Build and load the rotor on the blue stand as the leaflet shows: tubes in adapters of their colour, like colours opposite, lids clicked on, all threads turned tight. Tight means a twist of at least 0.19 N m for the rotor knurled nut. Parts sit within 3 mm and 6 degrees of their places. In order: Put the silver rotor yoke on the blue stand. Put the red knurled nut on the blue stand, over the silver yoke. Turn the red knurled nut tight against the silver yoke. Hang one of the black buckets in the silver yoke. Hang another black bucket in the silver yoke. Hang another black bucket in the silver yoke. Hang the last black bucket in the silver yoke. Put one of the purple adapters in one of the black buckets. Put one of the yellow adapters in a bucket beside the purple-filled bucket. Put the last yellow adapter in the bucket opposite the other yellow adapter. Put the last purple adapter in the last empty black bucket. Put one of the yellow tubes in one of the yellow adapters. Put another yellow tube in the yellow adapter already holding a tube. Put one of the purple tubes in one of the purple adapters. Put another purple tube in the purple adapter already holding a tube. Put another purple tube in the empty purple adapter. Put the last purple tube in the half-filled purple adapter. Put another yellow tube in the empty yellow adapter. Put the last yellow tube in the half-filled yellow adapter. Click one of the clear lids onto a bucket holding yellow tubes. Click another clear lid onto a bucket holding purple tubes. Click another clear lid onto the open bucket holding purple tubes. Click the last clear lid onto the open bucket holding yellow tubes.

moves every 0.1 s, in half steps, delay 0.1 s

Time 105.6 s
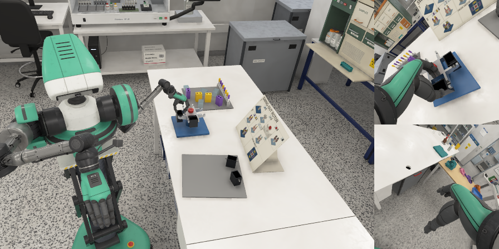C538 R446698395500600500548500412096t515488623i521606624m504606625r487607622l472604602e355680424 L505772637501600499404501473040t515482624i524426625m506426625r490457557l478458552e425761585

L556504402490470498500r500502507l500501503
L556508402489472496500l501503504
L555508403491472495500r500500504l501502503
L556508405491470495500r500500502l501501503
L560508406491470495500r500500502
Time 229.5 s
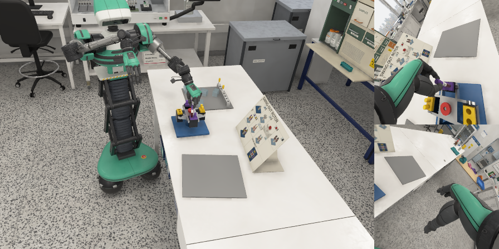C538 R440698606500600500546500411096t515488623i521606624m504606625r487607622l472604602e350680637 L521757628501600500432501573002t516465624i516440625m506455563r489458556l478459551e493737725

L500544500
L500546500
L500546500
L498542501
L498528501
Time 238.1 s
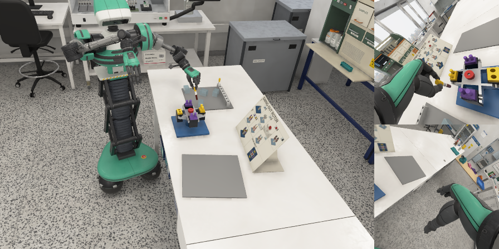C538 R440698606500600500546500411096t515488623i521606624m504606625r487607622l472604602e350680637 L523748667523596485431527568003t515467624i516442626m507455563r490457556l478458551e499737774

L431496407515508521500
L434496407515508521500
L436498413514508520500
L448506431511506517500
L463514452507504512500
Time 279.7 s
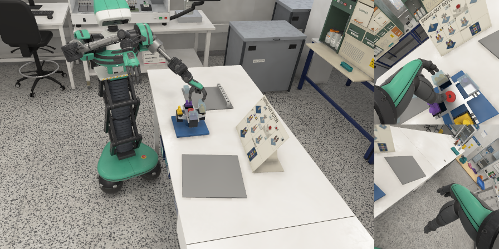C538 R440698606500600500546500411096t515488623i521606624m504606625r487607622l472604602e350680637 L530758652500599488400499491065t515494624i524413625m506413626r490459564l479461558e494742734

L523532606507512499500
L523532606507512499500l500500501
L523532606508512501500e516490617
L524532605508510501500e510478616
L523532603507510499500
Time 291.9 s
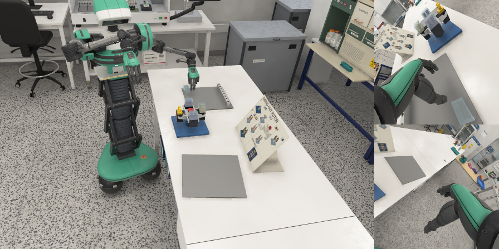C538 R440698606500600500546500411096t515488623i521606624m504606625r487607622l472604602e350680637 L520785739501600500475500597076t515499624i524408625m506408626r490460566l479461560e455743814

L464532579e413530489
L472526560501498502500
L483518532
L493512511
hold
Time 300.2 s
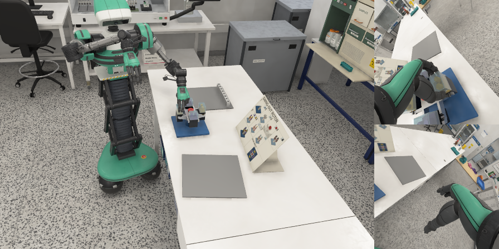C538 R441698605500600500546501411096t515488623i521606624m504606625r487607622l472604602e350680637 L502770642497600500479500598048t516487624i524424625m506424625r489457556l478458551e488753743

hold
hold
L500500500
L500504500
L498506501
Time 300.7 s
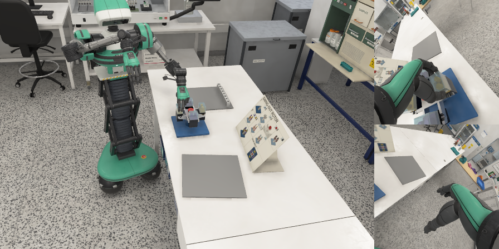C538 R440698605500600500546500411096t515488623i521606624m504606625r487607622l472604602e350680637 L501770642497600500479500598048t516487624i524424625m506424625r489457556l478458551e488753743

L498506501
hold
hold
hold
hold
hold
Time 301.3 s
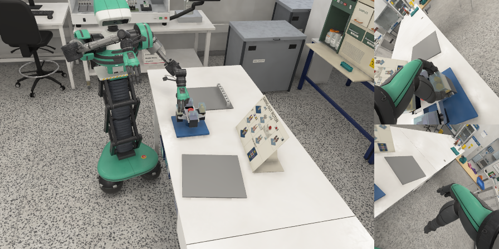C538 R440698606500600500546500411096t515488623i521606624m504606625r487607622l472604602e350680637 L501771642497600499479500598048t516487624i524424625m506424625r489457556l478458551e487753744

L500500500t501484498i499508499m500508498
L500498500t500501500i500501500m500501500
L500496500i500499500m500499500
L500492500t500501500i500498500m500498500
L500474500t500501500i500497500m500497500
L497456505t500501500i500497500m500497500
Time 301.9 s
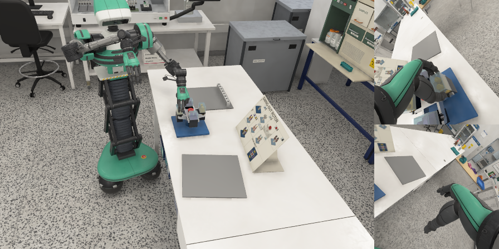C538 R440698605500600500546500411096t515488623i521606624m504606625r487607622l472604602e350680637 L501770642497600500479500598053t516490624i524422625m506422625r489457556l478458551e488753744

L486442524t500506500i500492500m500492500r500502503l500501503
L474438544t499510500i500487500m500487500r501503504
L464438561i500488500m500488500r500502507l501502506
L461444569r500501505l501501504
L464458561r500500504l500500503
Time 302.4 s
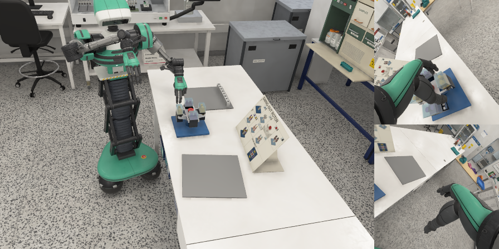C538 R440698605500600500546500411096t515488623i521606624m504606625r487607622l472604602e350680637 L496755651498600499479500598076t515500624i524408626m506408625r490460562l478460555e490751746

L473474543l500500502
L485490523r500500502
L495500507r500500502
L500504500l501500501
hold
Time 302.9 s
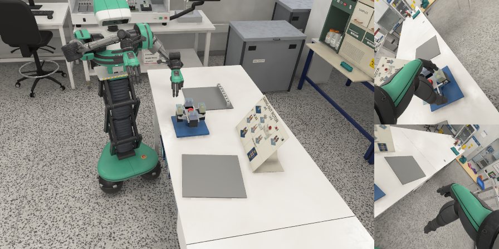C538 R440698606500600500546500411096t515488623i521606624m504606625r487607622l472604602e350680637 L491751659497600499479500598079t515501624i524407626m506407625r490460566l478460558e491751752

hold
Ll500501501
hold
hold
hold
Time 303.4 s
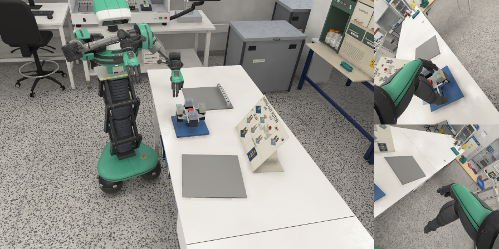C538 R440698606500600500546500411096t515488623i521606624m504606625r487607622l472604602e350680637 L491751659497600500479500598079t515501624i524407626m506407625r490460566l479461560e491751752

hold
hold
hold
hold
hold
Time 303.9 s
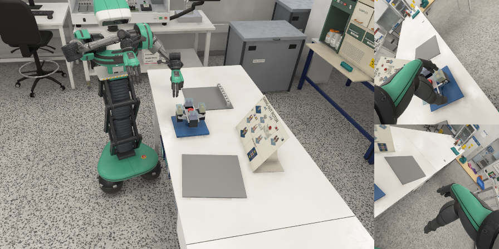C538 R440698606500600500546500411096t515488623i521606624m504606625r487607622l472604602e350680637 L491751659497600500479500598079t515501624i524407626m506407625r490460566l478461560e491751752

done
